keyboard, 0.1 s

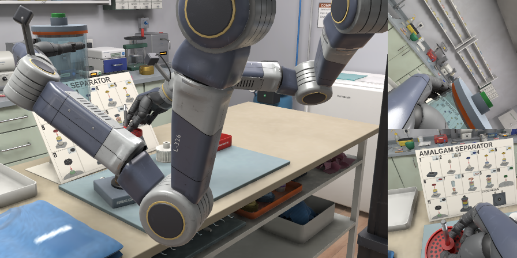R -172 318 1115, -59 77 -25, -39 0 92, 10, tips 15 29 124, 16 63 125, 6 44 75, -10 40 66, -21 39 59. L -282 90 930, 38 -12 92, 92 0 -39, 94, tips 15 7 124, 20 -101 125, 4 -102 126, -13 -102 122, -28 -103 103. Base. Camera 515, 0 28 96, 100 0 0

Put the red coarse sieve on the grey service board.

R> r15 x10 thumb 1 5 -2 index 1 -5 -2 middle 0 1 -3 ring 0 0 -3 little 0 0 -3 L> x15
